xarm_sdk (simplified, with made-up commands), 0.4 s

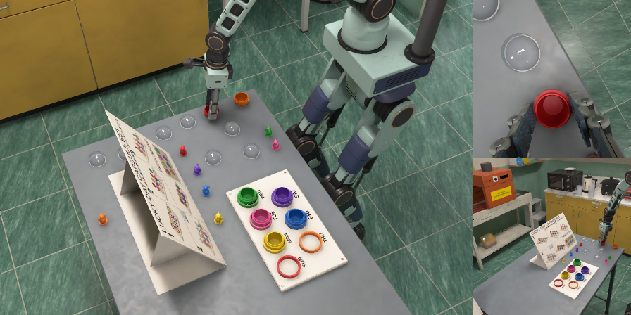R 491 -102 837, 12 -3 -99, -26 -97 0, 46. Base. Camera 955 1077 2160, -26 -57 -78, -90 43 0
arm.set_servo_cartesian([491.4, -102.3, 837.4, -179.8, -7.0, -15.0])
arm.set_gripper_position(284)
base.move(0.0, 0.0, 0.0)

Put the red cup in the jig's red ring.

arm.set_servo_cartesian([491.4, -102.3, 843.4, -179.7, -7.1, -15.0])
arm.set_gripper_position(237)
base.move(0.0, -0.2, 0.0)
